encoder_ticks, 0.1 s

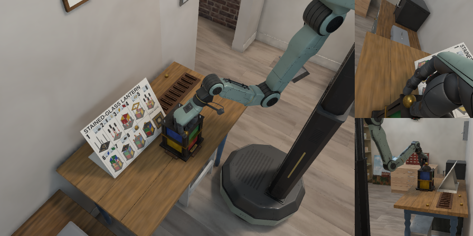R joints -55 14 112 2 -90 -3, 374 473 220, 0 0 -100, 52 86 0, 0, tips 6 43 149, 35 68 151, 8 54 84, -13 50 75. Torso joints 748. Base. Camera -16 1113 1285, 34 -51 -79, -82 -57 1
1418,2211,3324,2073,1030,2016,0,6,43,149,35,68,151,8,54,84,-13,50,75,748,0,0,2048

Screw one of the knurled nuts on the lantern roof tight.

1419,2211,3325,2073,1029,2015,0,15,46,148,30,63,149,8,53,83,-13,50,75,748,0,0,2048
